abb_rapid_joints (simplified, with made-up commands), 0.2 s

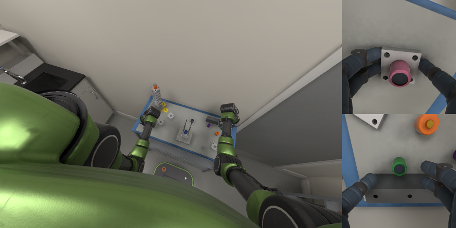R joints -4 18 76 -40 -92 -93, 580 -255 75, 0 0 -100, -9 100 0, 58, tips 0 -39 145, 12 37 146, -12 36 146. L joints 7 -8 98 -40 -94 -86, 393 332 27, 0 0 -100, -23 97 0, 48, tips 0 34 146, 12 -30 147, -12 -31 147. Torso joints 772. Base. Camera 95 23 910, 46 17 -87, 34 -94 0
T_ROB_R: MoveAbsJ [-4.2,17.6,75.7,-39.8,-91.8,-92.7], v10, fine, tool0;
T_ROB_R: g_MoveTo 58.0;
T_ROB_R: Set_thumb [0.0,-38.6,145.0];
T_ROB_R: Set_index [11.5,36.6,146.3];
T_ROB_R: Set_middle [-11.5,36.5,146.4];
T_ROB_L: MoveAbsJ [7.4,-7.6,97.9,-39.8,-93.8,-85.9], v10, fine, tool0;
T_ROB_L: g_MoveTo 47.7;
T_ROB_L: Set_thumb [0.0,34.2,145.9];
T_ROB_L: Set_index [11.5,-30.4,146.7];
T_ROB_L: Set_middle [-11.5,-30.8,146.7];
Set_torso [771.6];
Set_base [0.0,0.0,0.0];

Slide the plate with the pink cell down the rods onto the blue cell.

T_ROB_R: g_MoveTo 58.1;
T_ROB_R: Set_thumb [0.0,-38.8,145.0];
T_ROB_R: Set_index [11.5,36.9,146.4];
T_ROB_R: Set_middle [-11.5,36.5,146.5];
T_ROB_L: MoveAbsJ [7.5,-7.5,97.6,-39.6,-93.6,-85.9], v10, fine, tool0;
T_ROB_L: g_MoveTo 30.9;
T_ROB_L: Set_thumb [0.0,23.3,143.7];
T_ROB_L: Set_index [11.5,-23.4,145.6];
T_ROB_L: Set_middle [-11.5,-24.7,145.6];
